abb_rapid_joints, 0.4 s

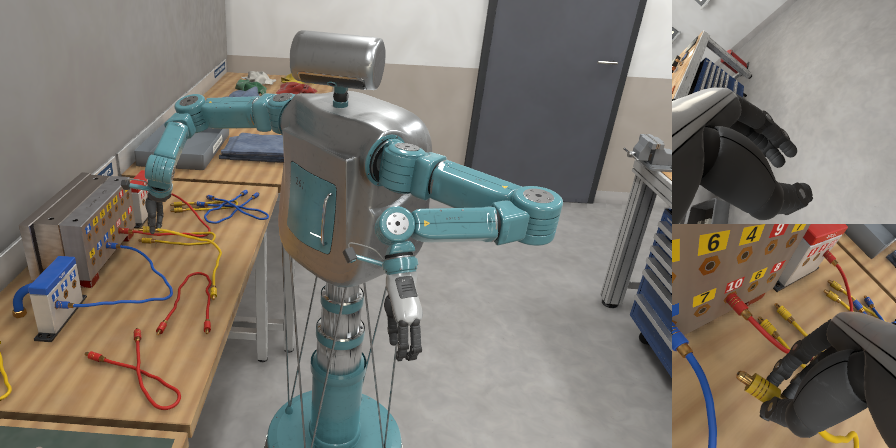R joints 80 62 -96 112 64 -102 171, 402 -384 133, 21 8 -97, -43 -89 -17, 10, tips 14 32 124, 22 57 126, 1 57 125. L joints 99 109 -100 141 49 -96 101, 272 503 237, 1 0 -100, -34 -94 0, 28, tips 15 -25 124, 21 -68 125, 4 -68 125. Torso joints 402. Base. Camera 903 1102 919, -55 -70 -45, -80 60 4
T_ROB_R: MoveAbsJ [80.2,62.0,-95.8,111.9,64.2,-101.7,171.2], vmax, fine, tool0;
T_ROB_R: g_MoveTo 9.7;
T_ROB_R: Set_thumb [14.1,32.1,124.0];
T_ROB_R: Set_index [22.2,57.3,125.5];
T_ROB_R: Set_middle [0.9,56.5,125.2];
T_ROB_L: MoveAbsJ [99.3,109.3,-99.9,141.1,49.0,-95.9,100.7], vmax, fine, tool0;
T_ROB_L: g_MoveTo 28.2;
T_ROB_L: Set_thumb [14.9,-25.0,124.1];
T_ROB_L: Set_index [21.0,-68.1,125.3];
T_ROB_L: Set_middle [4.3,-68.2,124.9];
Set_torso [402.3];
Set_base [0.0,0.0,0.0];

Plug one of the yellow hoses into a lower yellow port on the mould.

T_ROB_R: MoveAbsJ [75.4,59.7,-95.2,94.7,68.3,-96.9,171.0], vmax, fine, tool0;
T_ROB_R: g_MoveTo 0.0;
T_ROB_R: Set_thumb [20.1,71.7,103.8];
T_ROB_R: Set_index [18.7,29.9,111.5];
T_ROB_R: Set_middle [4.5,41.9,117.4];
T_ROB_L: MoveAbsJ [99.2,109.2,-100.0,141.1,48.9,-95.8,100.8], vmax, fine, tool0;
T_ROB_L: g_MoveTo 28.4;
T_ROB_L: Set_thumb [15.0,-24.8,124.2];
T_ROB_L: Set_index [21.0,-67.4,125.6];
T_ROB_L: Set_middle [4.3,-68.3,124.9];
